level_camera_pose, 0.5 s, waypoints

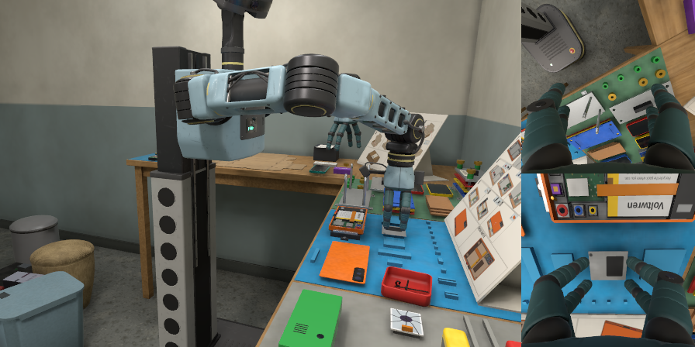R 328 284 810, 0 100 0, 33 0 94, 49, tips 19 -33 131, 19 32 131, -19 32 131, -19 -32 131. L 306 167 1278, 0 100 0, 76 0 65, 112, tips 19 66 131, 19 -66 131, -19 -66 131, -19 66 131. Base. Camera 321, 0 21 98, 100 -1 0
R582571453500600500533500594049t500500500i500500500m500500500r500500500 L577542569500600500576500565112t500500500i500500500m500500500r500500500 B500500500

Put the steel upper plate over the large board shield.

R582575452500600500534500594049
